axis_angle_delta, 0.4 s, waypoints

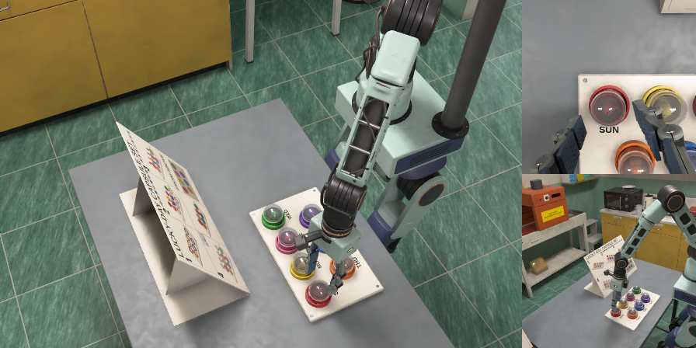R 358 306 899, 12 3 -99, 26 -97 0, 60. Base. Camera 786 894 2160, -27 -57 -78, -90 43 0

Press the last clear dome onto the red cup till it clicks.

position: -2.5 -2.0 7.4; rotation: -0.61 0.57 -0.55 0.1; gripper: 8.0
base: 0.0 0.0 0.0
